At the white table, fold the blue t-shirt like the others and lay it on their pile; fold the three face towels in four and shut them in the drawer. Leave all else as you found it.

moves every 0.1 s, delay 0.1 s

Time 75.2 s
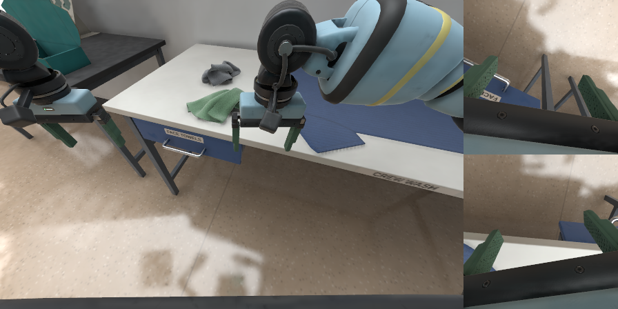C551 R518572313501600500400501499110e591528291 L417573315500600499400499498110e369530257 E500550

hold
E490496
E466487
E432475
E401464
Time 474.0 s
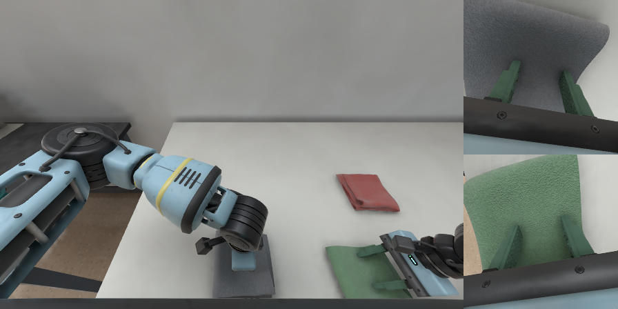C546 R589628267462593499495499600053e647544210 L505628275500600501499499600053e435554299 E500546

R499503488 L494502478
R499502487 L494502477
R499502488 L493502478
R499503488 L493502478
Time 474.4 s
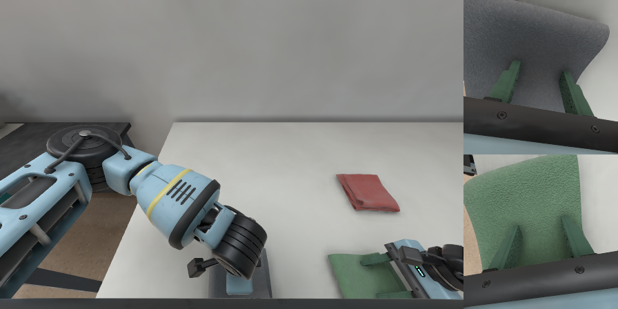C546 R588628262462593499495499600053e647542206 L503628266500600501499499600053e435555299 E500546

R499503488 L493502478
R499503488 L494503477
R500503489 L494503479
R500502492 L496502486
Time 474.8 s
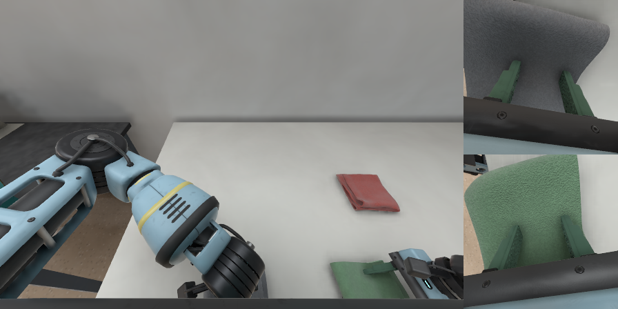C546 R588628258462593499495499600053e646540202 L501628257500600501499499600053e437557299 E500546

hold
hold
L499502499
Le500498500
hold
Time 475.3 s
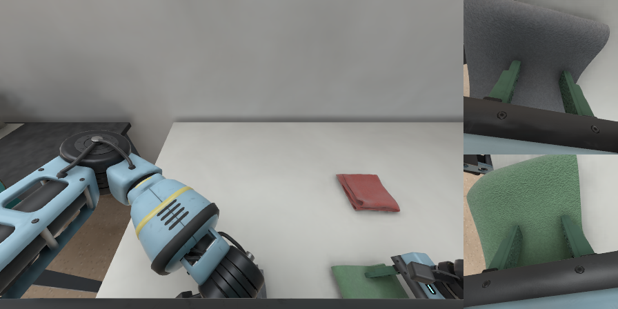C546 R588628256462593499495500600053e646540201 L500628255500600501499499600053e438558298 E500546

hold
hold
hold
R502491500 L499491500
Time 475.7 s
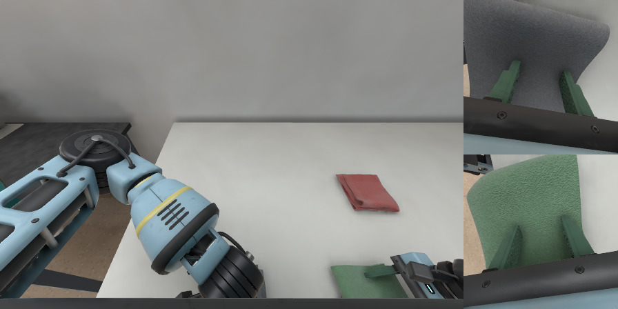C546 R588628257462593499495500600053e646540201 L500628255500600501499499600053e438558299 E500546

R504481502e497499488 L498480503
R509479511 L495476510
R513483521 L491478517
R515485526 L489480521
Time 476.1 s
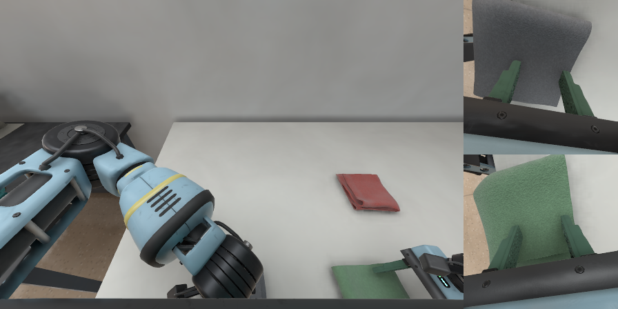C546 R591621260462593499495500600053e645539198 L499620258500600501499499600053e436553299 E500546

R516487527 L488481521
R517492532 L488481520
R519497539 L489482519
R519500543 L494489513e487488498
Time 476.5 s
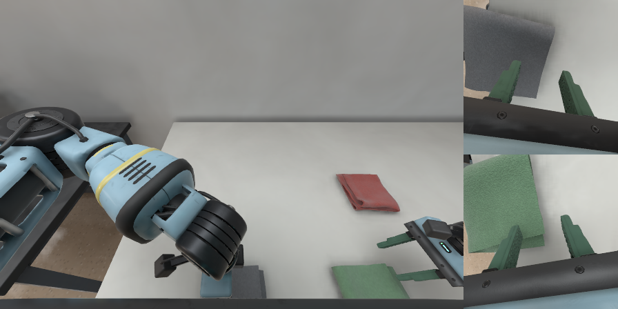C546 R599616275462593498495500600053e647542208 L493611268500600500499500600053e423545298 E500546

R520500544 L498496505
R520500543
R520500543
R520500543
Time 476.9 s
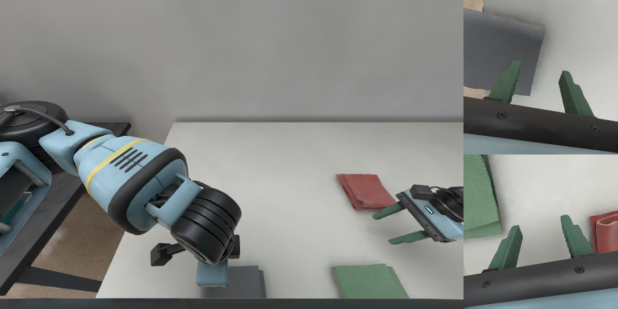C546 R607616293462593498495500600053e647546222 L492610269500600500499500600053e422543298 E500546

R520500543
R520500543
R520501543e492506537
R520501543e490503537
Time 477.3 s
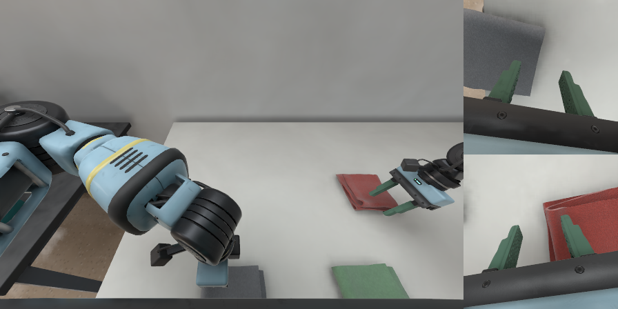C546 R615616310462592498495501600053e646550234 L492610269500600501499499600053e422543298 E500546

R519501542e487505539
R515505534
R510510526
R508513522
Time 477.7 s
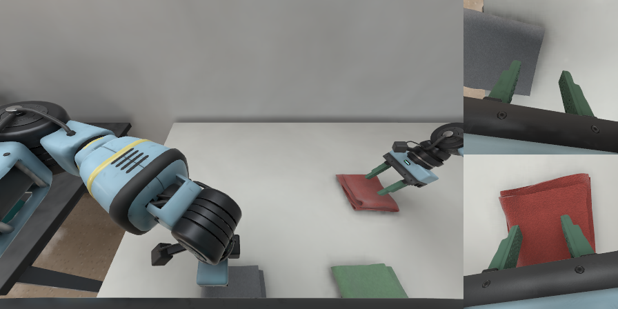C546 R622618326462593498495501600053e640552250 L492610269500600501499499600053e422543298 E500546

R507513520501500500500
R504514513
R501516505
R500516500
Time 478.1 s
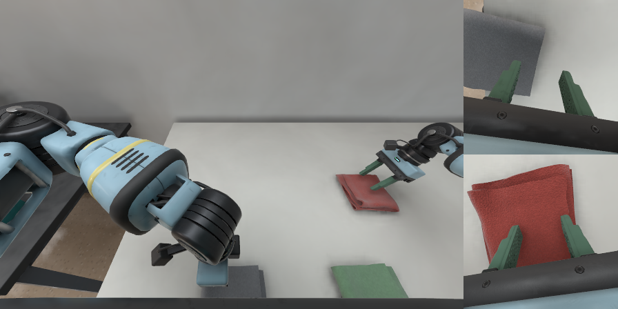C546 R624624333462592498495500600053e635556259 L492610269500600500499500600053e422544298 E500546

R501515500
R500510500
hold
hold
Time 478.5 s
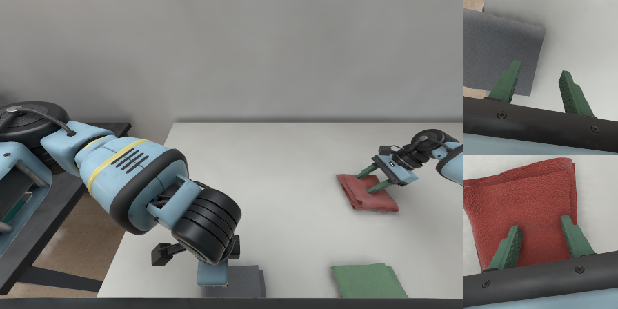C546 R624628333462593498495500600053e634558260 L492610269500600501499499600053e422544298 E500546

R502503495
R503503489
R505503483
R506503479
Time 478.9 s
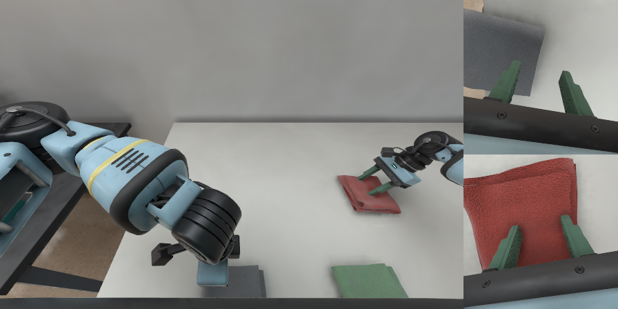C546 R625628329462593499495499600053e637557256 L492610269500600500499500600053e422544298 E500546

R507503477
R507503476
R507503476
R506502477
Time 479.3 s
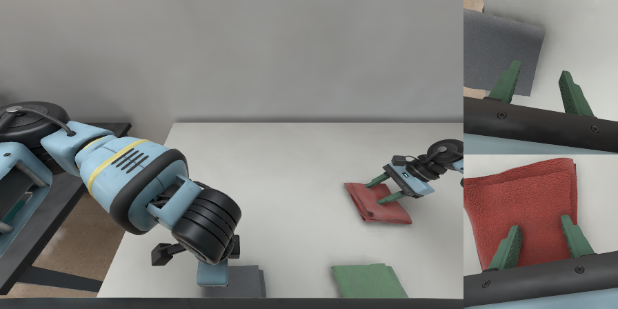C546 R628628320462593499495499600053e641556247 L492610269500600500499500600053e422544298 E500546

R506503477
R506503476
R507503476
R507503476
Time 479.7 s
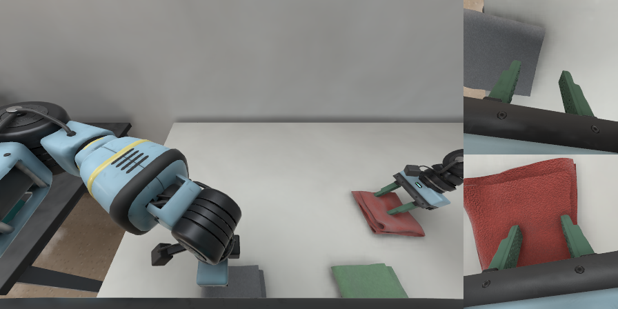C546 R630628312462593499495499600053e644554241 L492610269500600500499500600053e422544298 E500546

R506503476
R506503476
R506503477
R507503476
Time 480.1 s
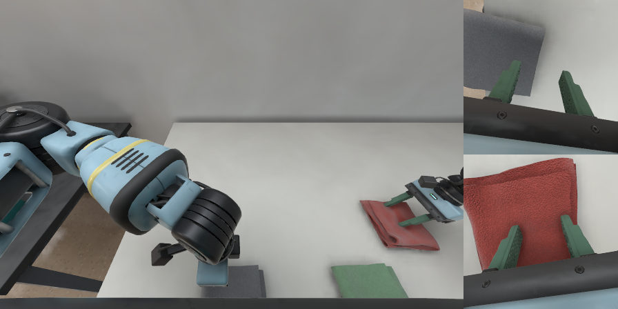C546 R632628303462593499495499600053e646551232 L492610269500600500499500600053e422544298 E500546

R506503476
R506503476
R504503476
R503503477
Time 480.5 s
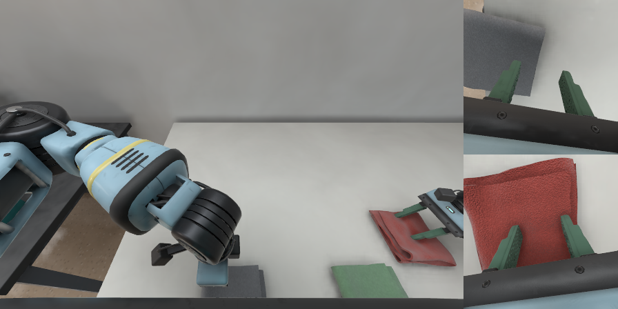C546 R635628294462593499495499600053e647548225 L492610269500600500499500600053e422544298 E500546

R502503477e501495482
R501503477e501495481
R501503476e501495481
R501503476
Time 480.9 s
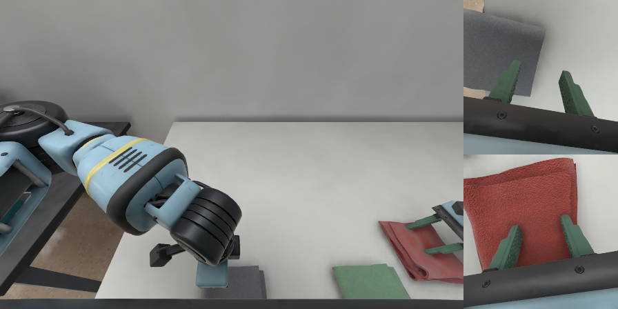C546 R636627284462593499495499600053e648545216 L492609268500600500499500600053e422543298 E500546

R501503477
R501503476
R501503477
R501503476
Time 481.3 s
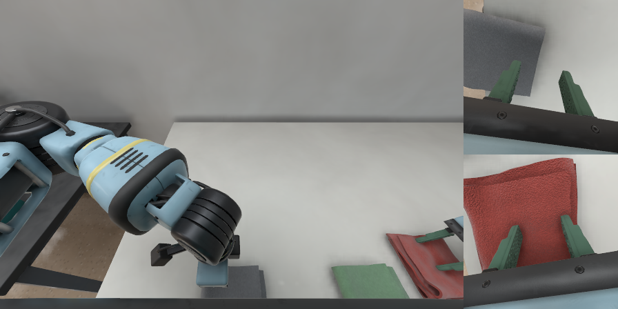C546 R636628275462593499495499600053e647542209 L492610269500600500499500600053e422543298 E500546

R501503476
R501503476
R501503477
R501503477
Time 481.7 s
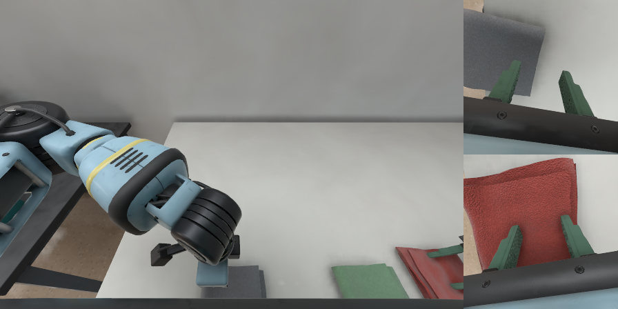C546 R637628266462592499495499600053e646539202 L492610269500600500499500600053e422543298 E500546

R502503476e496496484
R501503478e495496482
R501503486
R500503493
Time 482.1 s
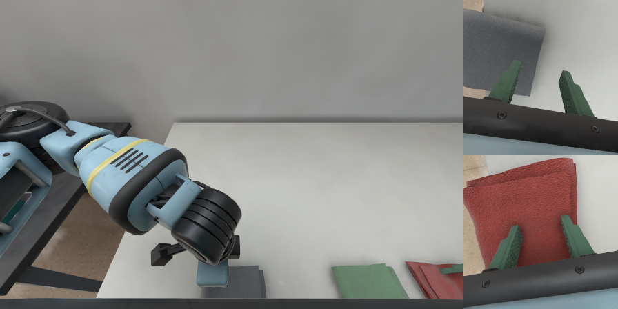C546 R638628258462592499495499600053e644536195 L492610269500600500499500600053e422543298 E500546

R500503497499500499500
hold
hold
hold
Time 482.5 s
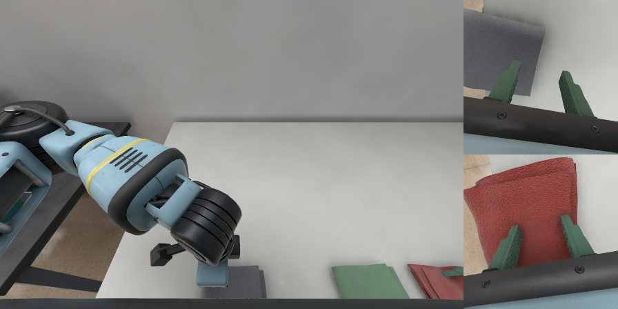C546 R638628257463593499495500600053e644536194 L492610269500600501499499600053e422543298 E500546

hold
R501491499 L491496513503500500504
R501480501 L482491526506500500507
R495475509501501497500 L478489531507500500500
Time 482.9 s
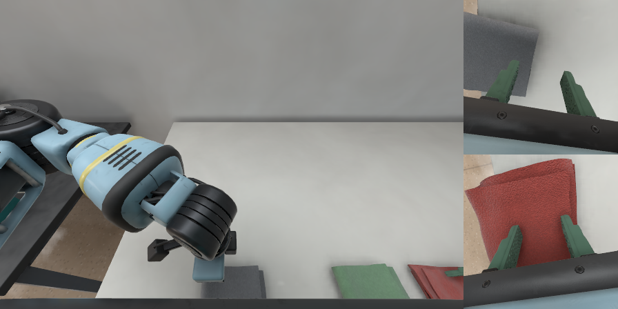C546 R638625257463593498495500600053e643535193 L489608272500600504499496600060e420543297 E500546

R490476516503502493500 L479490531508500500500
R488477519503503492500 L479490532508500500500
R487477520503503492500 L478489531508500500505
R482480525505502492500e501501503 L478489532508500500500e474488486
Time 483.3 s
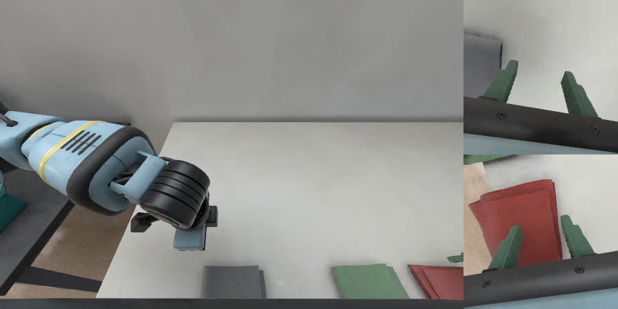C546 R634615264471596503498496600053e642532191 L480604286500599514499486599065e407538293 E500546

R477483531506502491500e504505509 L479489531508500501500
R474484534507501492500 L479489531508500501500
R473485534507501492497 L478490531508500500505
R473484534508501492500 L478489532508500500500
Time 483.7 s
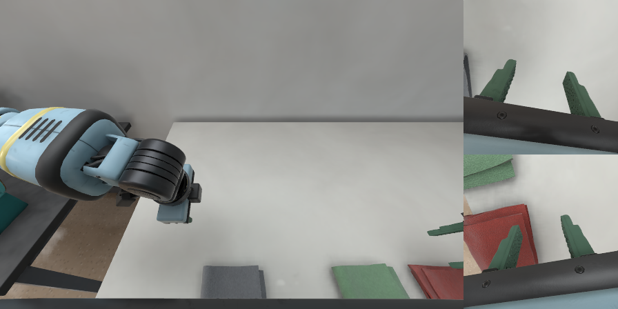C546 R624607277484598512500487599053e644534195 L471599299499597526499474597070e397534288 E500546

R473484534508501491500 L480490529508500500500
R474484535508501491500 L488493518
R476485532507501492500 L496498506502500500500
R485491520504501496500
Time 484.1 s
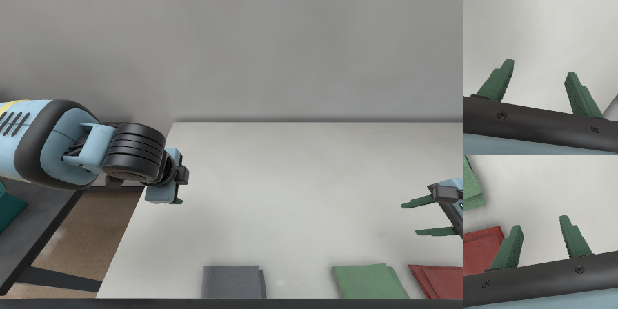C546 R613600292497597524499476597050e647538207 L464596308500594534499466594070e389533282 E500546

R495497507
hold
hold
R500500500
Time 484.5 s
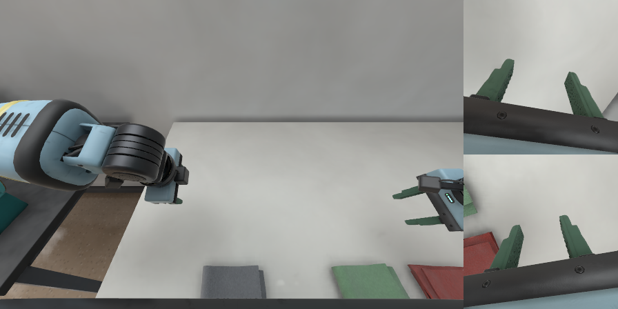C546 R610599295499597526499474597050e647540213 L464596308500594534499466594070e389533282 E500546

hold
B498500500
B493500500
B485499500
B476499500
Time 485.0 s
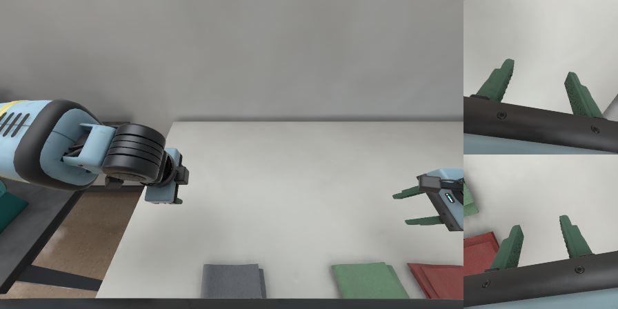C546 R610599295499597526499474597050e647540213 L464596308500594534499466594070e389533282 E500546

B468499500
B461498499
L499499499 B455498499
B449498500
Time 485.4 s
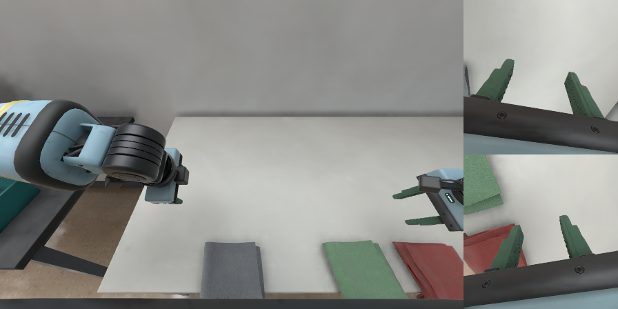C546 R610599295499597526499474597050e647540216 L464596308500594534499466594070e389533285 E500546

B443498500
B439498499
B435497499
B431497500
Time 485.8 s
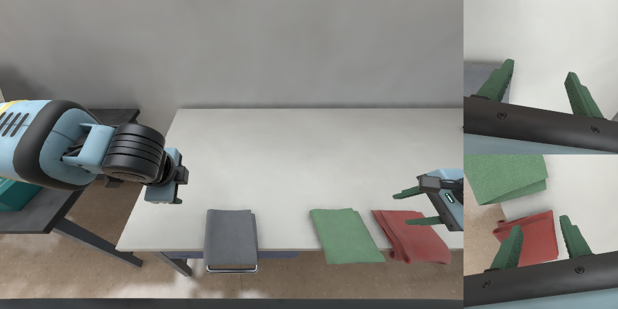C546 R610599295499597526499474597050e647540217 L464596308500594534499466594070e389533286 E500546

B429497500
B428497499
B428497499
B430498499
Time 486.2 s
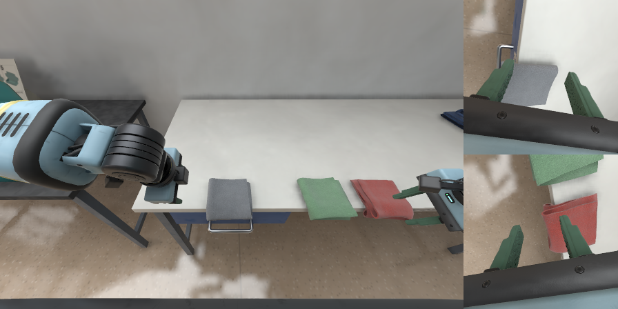C546 R610599295499597526499474597050e647540217 L464596309500594534499466594070e388533286 E500546

B430498500
B433497500
B437497499
B440498499
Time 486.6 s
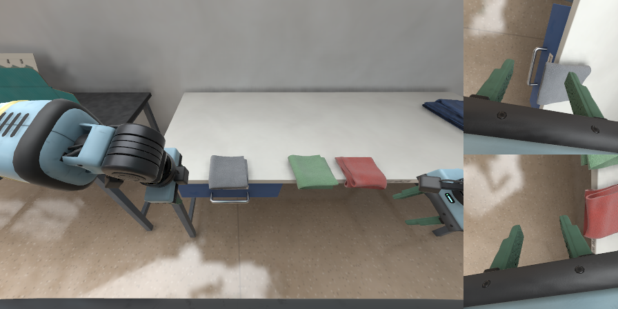C546 R610598295499597526499474597050e647540217 L464596309500594534499466594070e389533286 E500546

B446498500
B452498500
B458498499
B465499499
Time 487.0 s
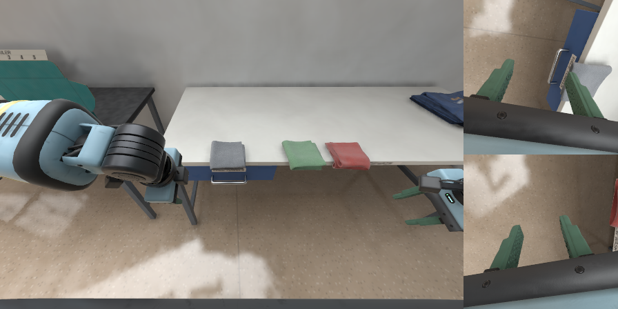C546 R610599295499597526499474597050e647540216 L464596309500594534499466594070e389533285 E500546

B473499500
B481499500
B488499500
hold
